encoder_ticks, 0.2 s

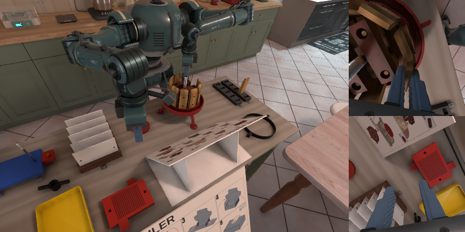R joints 106 49 -92 57 93 -105 -55, 549 -429 287, 0 0 -100, 89 -45 0, 36. L joints 108 12 -96 115 105 -81 -32, 302 -21 200, 0 1 -100, -73 69 1, 8. Torso joints 384. Base. Camera 845 -563 677, -52 47 -71, 62 78 6
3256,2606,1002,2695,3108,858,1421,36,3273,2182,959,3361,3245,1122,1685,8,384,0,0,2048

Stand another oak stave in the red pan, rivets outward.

3256,2606,1002,2696,3108,859,1421,36,3273,2182,960,3362,3245,1122,1685,0,384,0,0,2048
